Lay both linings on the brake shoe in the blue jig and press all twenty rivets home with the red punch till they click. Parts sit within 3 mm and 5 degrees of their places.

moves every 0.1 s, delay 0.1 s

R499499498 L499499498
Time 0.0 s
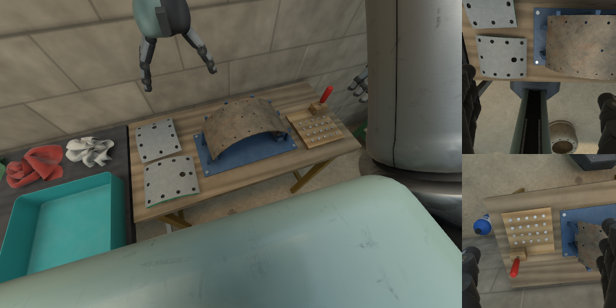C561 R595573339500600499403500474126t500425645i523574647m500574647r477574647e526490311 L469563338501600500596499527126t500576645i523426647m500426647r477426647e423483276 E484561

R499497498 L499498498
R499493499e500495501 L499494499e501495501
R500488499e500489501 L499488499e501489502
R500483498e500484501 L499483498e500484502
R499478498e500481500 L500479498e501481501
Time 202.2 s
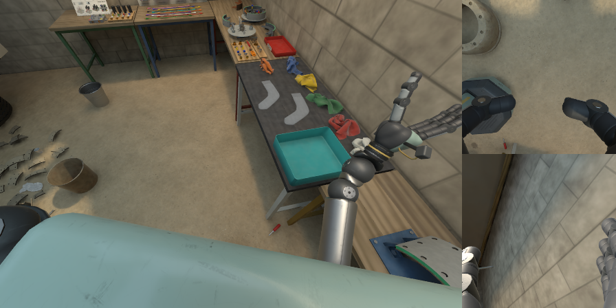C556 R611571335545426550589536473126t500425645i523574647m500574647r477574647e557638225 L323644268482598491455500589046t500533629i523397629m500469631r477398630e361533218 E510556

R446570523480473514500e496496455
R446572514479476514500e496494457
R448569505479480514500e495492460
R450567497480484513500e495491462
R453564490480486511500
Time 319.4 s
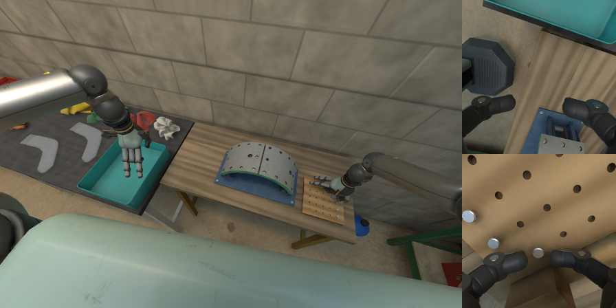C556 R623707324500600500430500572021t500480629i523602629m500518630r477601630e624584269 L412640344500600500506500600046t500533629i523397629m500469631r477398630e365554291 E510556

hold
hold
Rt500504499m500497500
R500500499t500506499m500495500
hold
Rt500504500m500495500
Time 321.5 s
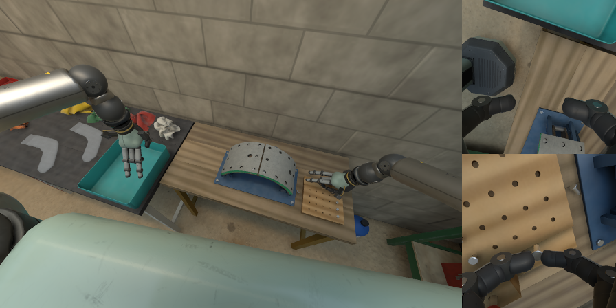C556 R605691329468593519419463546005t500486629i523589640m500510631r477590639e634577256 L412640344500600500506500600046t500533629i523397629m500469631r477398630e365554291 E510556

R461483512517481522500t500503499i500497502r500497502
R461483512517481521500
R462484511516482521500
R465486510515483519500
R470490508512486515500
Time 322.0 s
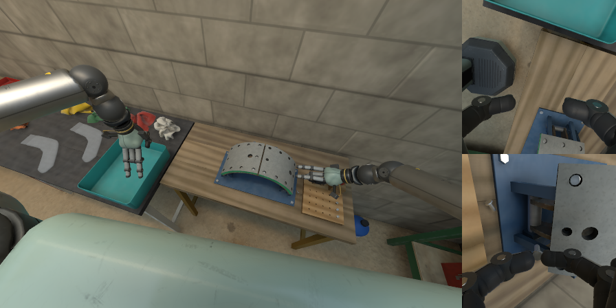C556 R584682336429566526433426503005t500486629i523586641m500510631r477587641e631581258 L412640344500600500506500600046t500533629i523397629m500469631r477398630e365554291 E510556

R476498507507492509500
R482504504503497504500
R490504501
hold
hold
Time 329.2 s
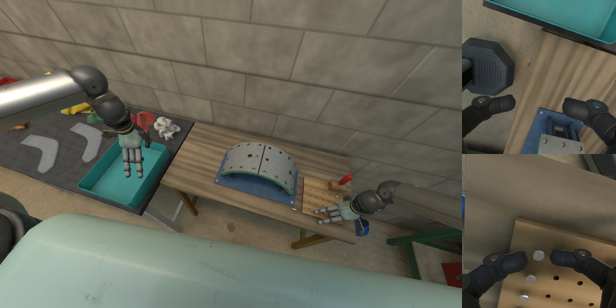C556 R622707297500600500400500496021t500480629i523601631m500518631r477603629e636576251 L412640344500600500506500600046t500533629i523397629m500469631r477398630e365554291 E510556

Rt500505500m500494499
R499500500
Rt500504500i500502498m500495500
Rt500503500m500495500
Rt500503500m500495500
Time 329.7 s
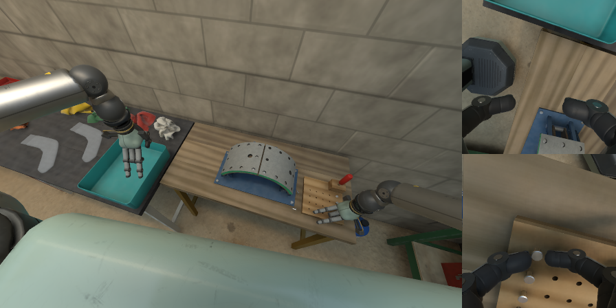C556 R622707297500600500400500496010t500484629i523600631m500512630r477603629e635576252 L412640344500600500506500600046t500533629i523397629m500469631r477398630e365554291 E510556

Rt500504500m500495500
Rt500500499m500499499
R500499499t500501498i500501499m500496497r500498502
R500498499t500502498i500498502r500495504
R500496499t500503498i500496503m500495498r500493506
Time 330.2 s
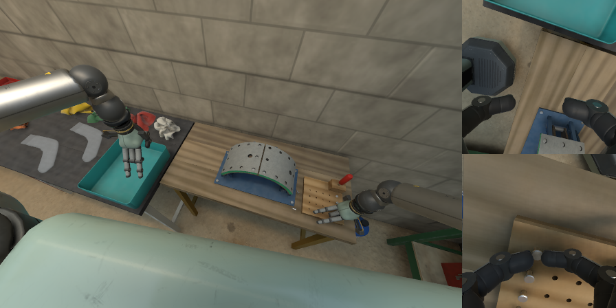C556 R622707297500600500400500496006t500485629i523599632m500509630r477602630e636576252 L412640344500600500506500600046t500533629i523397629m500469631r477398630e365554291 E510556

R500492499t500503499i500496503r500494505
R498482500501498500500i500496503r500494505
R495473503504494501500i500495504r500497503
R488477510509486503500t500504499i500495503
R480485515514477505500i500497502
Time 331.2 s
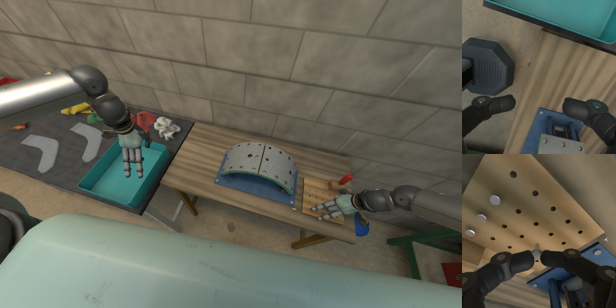C556 R608693311478593528419499441005t500486629i523588640m500509631r477592638e640569241 L412640344500600500506500600046t500533629i523397629m500469631r477398630e365554291 E510556

R477489522517472507500
R477489521517472507500
R477490521517472506500
R477490522517473506500
R476489523517472507500
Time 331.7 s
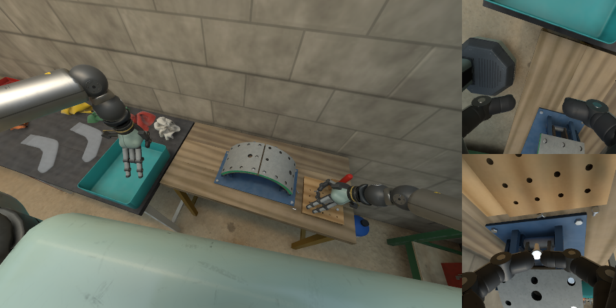C556 R595687323450578537458516410005t500486629i523588641m500509631r477592638e638572247 L412640344500600500506500600046t500533629i523397629m500469631r477398630e365554291 E510556

R476489522517472507500
R477490522517473506500
R478491520516475506500
R480493518513479505500
R482500512508488503500
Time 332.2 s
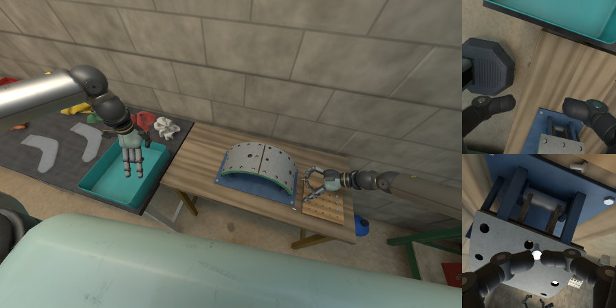C556 R582682335425560527501542409005t500486629i523588641m500509631r477592638e631577262 L412640344500600500506500600046t500533629i523397629m500469631r477398630e365554291 E510556

R485506506503495501500
R491505501
hold
hold
hold
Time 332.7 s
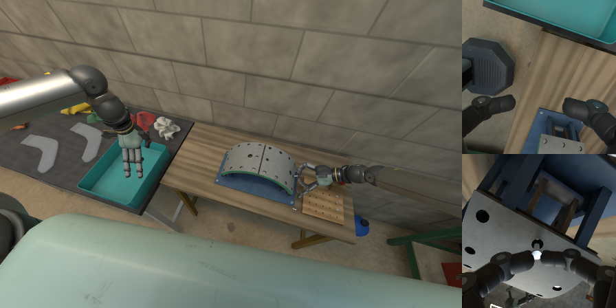C556 R577683338422558524507546411005t500486629i523588641m500509631r477592638e628580266 L412640344500600500506500600046t500533629i523397629m500469631r477398630e365554291 E510556

hold
R498500500
R496501500
R495502499
R495502499
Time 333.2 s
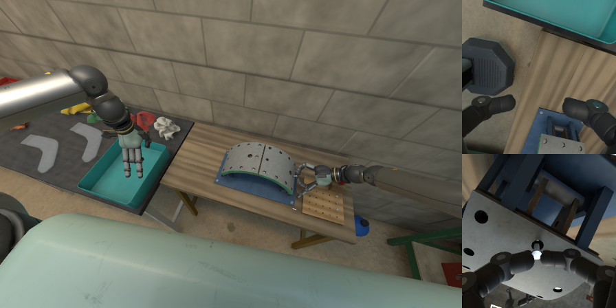C556 R575684338422558524507546411005t500486629i523588641m500509631r477592638e628580266 L412640344500600500506500600046t500533629i523397629m500469631r477398630e365554291 E510556

R495502500
R496502501
R496502501
R496502500
R496502499
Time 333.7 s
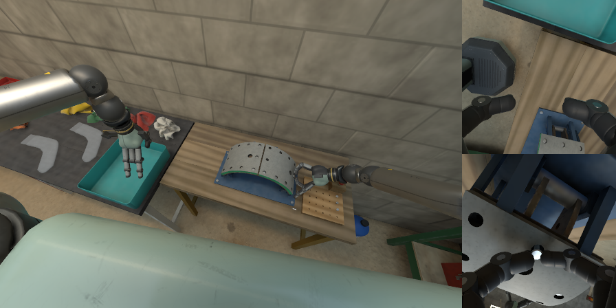C556 R573686339422558524507546411005t500486629i523588641m500509631r477592638e626582267 L412640344500600500506500600046t500533629i523397629m500469631r477398630e365554291 E510556

R496502500
R497502500
R500499499
hold
R500499499
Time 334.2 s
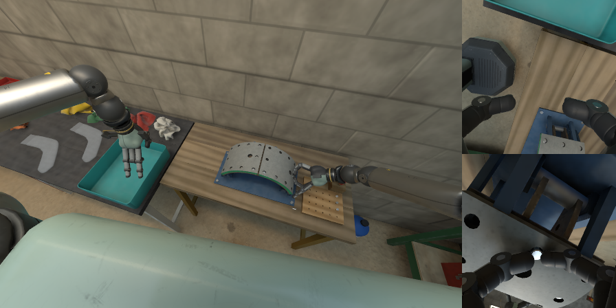C556 R572686339422558524507546411005t500486629i523588641m500509630r477592638e626582268 L412640344500600500506500600046t500533629i523397629m500469631r477398630e365554291 E510556

hold
hold
hold
R499500499t500502499m500496498r500501500
Rt500501500m500499500
Rt500499500m500501500
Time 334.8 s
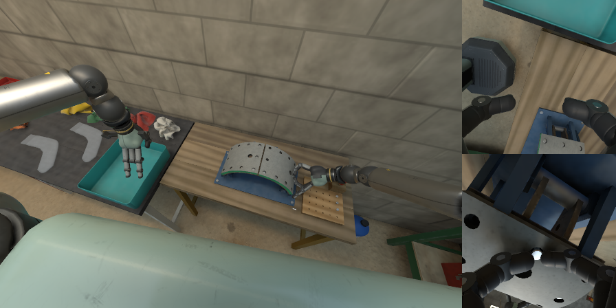C556 R572686339422558524507546411005t500486629i523588641m500509630r477592638e626582268 L412640344500600500506500600046t500533629i523397629m500469631r477398630e365554291 E510556

Rr500500501
Rt500498500m500502500r500498502
Rr500499501
Rt500496501m500504501
Rt500496501m500504501r500501499
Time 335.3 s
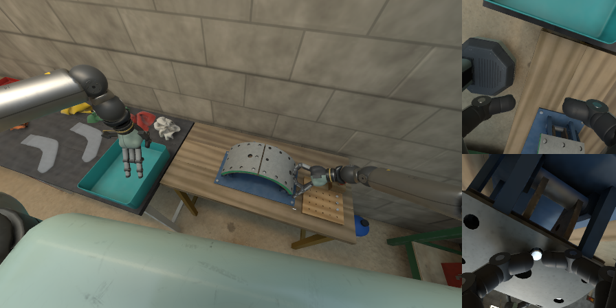C556 R572686339422558524507546411008t500485628i523588641m500511630r477591638e626582267 L412640344500600500506500600046t500533629i523397629m500469631r477398630e365554291 E510556

Rt500495501m500504501
R499500500
Rm500503501
Rr500503498
hold
hold
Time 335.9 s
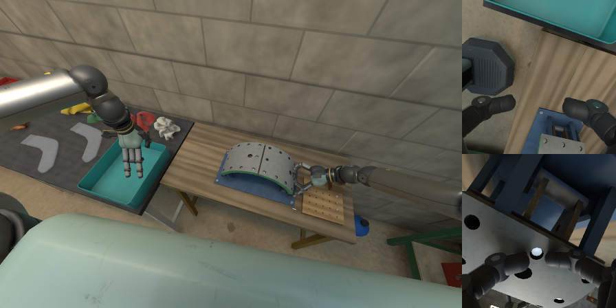C556 R572686339422558524507546411014t500481628i523588641m500513630r477589640e626582268 L412640344500600500506500600046t500533629i523397629m500469631r477398630e365554291 E510556

R510495494498503500500t500494501i500505497m500507501r500505496
R521491489496507498500i500510493m500509501r500506495
R528496484491516496500t500498500i500509493m500505500r500505496
R528504480486524495500t500502500i500508493m500500499
R528509478483528494500i500508493m500498500r500510491
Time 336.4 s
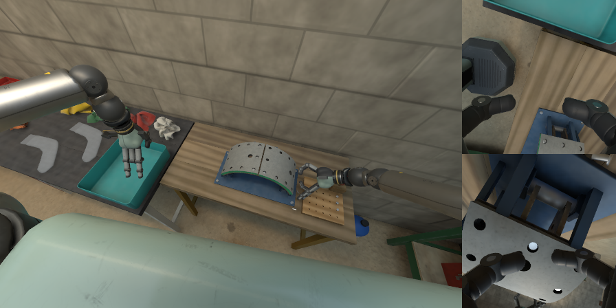C556 R581685334429564530493536407026t500477629i523595636m500521631r477593637e633577257 L412640344500600500506500600046t500533629i523397629m500469631r477398630e365554291 E510556

R528510479483529494500i500507494
R527510480483528494500
R527510480483528493500r500506495
R527509481483528493500i500504496
R527510480483528493500r500503497
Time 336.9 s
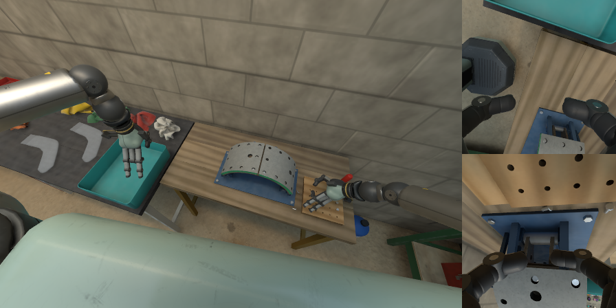C556 R597691324457582537447510416022t500480629i523599632m500519631r477599632e638574245 L412640344500600500506500600046t500533629i523397629m500469631r477398630e365554291 E510556

R527510481483529494500r500502498
R527510481483529494500i500502498r500502498e500497504
R527510481482528493500
R527509483482528493500r500501499
R527510482483528494500
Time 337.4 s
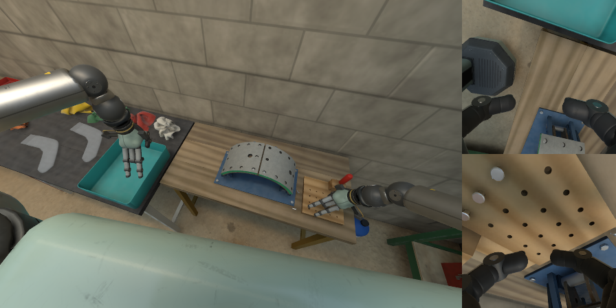C556 R612697314485596523412497453021t500480629i523598633m500519631r477602629e638572247 L412640344500600500506500600046t500533629i523397629m500469631r477398630e365554292 E510556

R526510483484528494500i500503498
R522511485485524494500
R517511489489517496500i500504496
R510514493494510498500i500503497
R503515497
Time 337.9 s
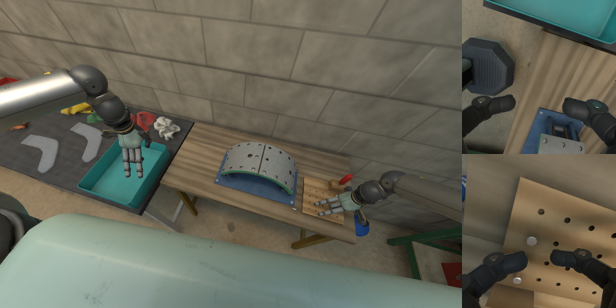C556 R625703305499600501400499494021t500480629i523601631m500519631r477603629e634577254 L412640344500600500506500600046t500533629i523397629m500469631r477398630e365554291 E510556

R499509499499500499500
hold
hold
R500500499
hold
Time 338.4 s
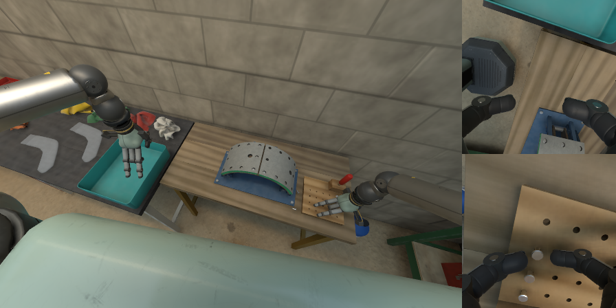C556 R625707305500600500400500496021t500480629i523602629m500519631r477603629e633579255 L412640344500600500506500600046t500533629i523397629m500469631r477398630e365554291 E510556

Rt500502500m500498500
R500500500t500505500m500495500
R500501500m500495500
Rt500504500m500495500
Rt500503500m500495500
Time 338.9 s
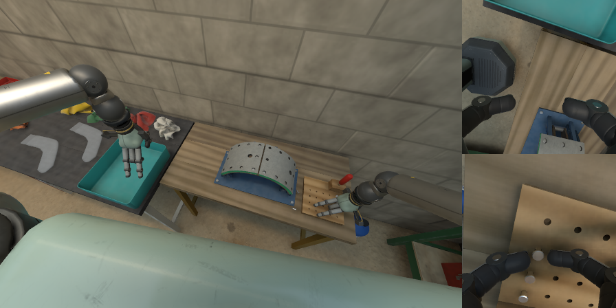C556 R625708305500600500400500496013t500484629i523602629m500514631r477603629e633579256 L412640344500600500506500600046t500533629i523397629m500469631r477398630e365554291 E510556

Rt500503500m500495500
Rt500504500m500495500
Rt500500499m500499499
Rt500501498i500498502m500496497r500497502
R500499499t500502498i500494505m500494496r500494505
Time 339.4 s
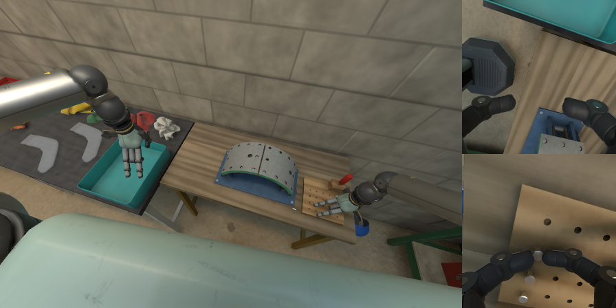C556 R625707306500600500400500496008t500486629i523602629m500511631r477602629e633579256 L412640344500600500506500600046t500533629i523397629m500469631r477398630e365554291 E510556

R500497499m500496497r500494505
R500496499t500503499i500494505m500496499r500494505
R500493499501500500500i500494505r500494505
R499482500502498501500i500493505r500493505
R497472501504494502500r500493504
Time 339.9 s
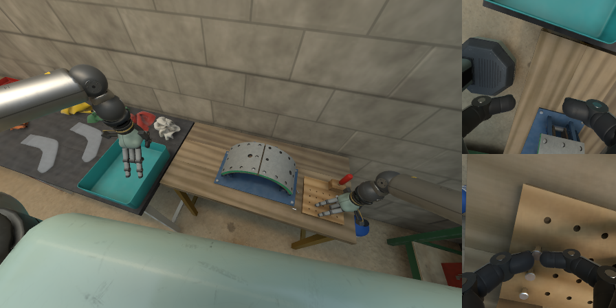C556 R625705305500600501400500495005t500486629i523594636m500508630r477594636e635577253 L412640344500600500506500600046t500533629i523397629m500469631r477398630e365554291 E510556

R493473506509486503500t500504498
R489479511514477505500i500497502r500495503
R484482517516472506500i500496502m500496498e507488485
R480482523517471506500e504491492
R476482528518471506500
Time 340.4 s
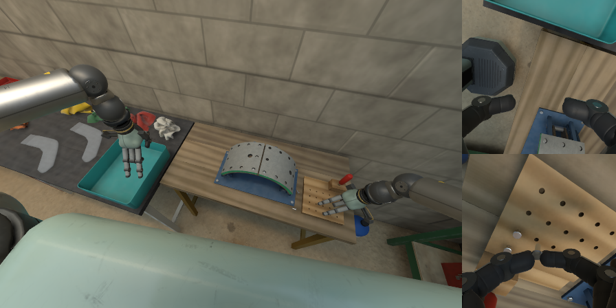C556 R619693313488597520409497459005t500486629i523587641m500509630r477586641e639569245 L412640344500600500506500600046t500533629i523397629m500469631r477398630e365554292 E510556

R474483531518472506500
R471484533517472506500
R470484535517471506500
R470485536518471506500
R471487535518472506500
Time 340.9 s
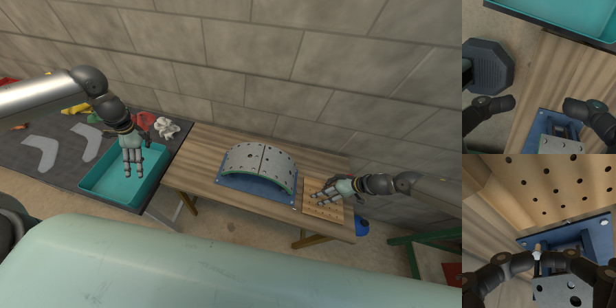C556 R603684331462585536442509419005t500486629i523586641m500509630r477585642e638571249 L412640344500600500506500600046t500533629i523397629m500469631r477398630e365554291 E510556

R472490533518472506500
R474493531517472506500
R478496527517472506500
R481498524517472506500
R485502518516474505500
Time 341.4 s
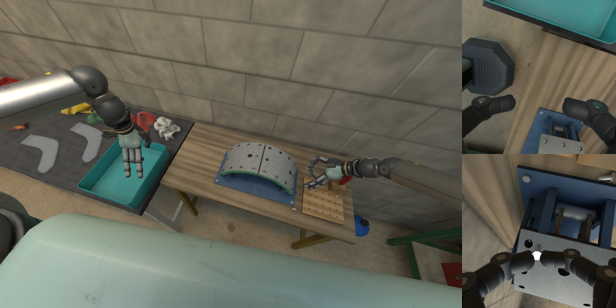C556 R589680348433567533488534407005t500486629i523586641m500509630r477585642e628578267 L412640344500600500506500600046t500533629i523397629m500469631r477398630e365554291 E510556

R487504513513478504500
R487507507508487503500
R486509504504494501500
R491506501
hold
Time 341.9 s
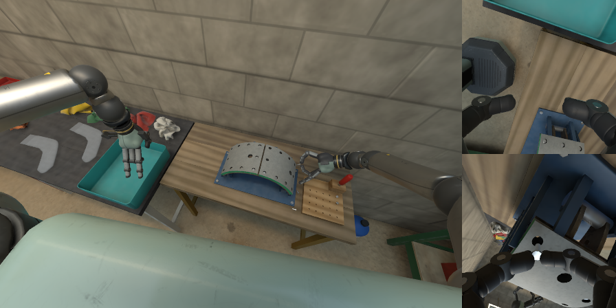C556 R582683354422558523511549414005t500486629i523586641m500509630r477585642e618585277 L412641344500600500506500600046t500533629i523397629m500469631r477398630e365554291 E510556

hold
hold
hold
R499501499
R497502500
